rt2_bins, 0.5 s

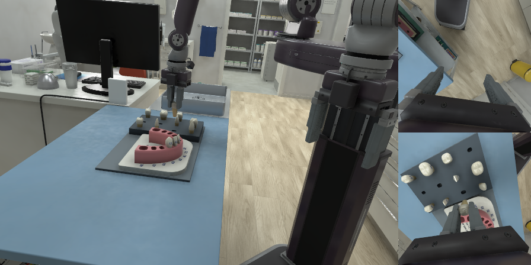R 387 -386 139, 0 0 -100, -59 80 0, 22. L 418 229 251, 0 0 -100, 0 100 0, 94. Base. Camera 873 443 439, -54 -75 -39, -82 56 8

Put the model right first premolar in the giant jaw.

0 172 181 145 127 129 55 255 128 128 128 128 128 128 0 128 128 128
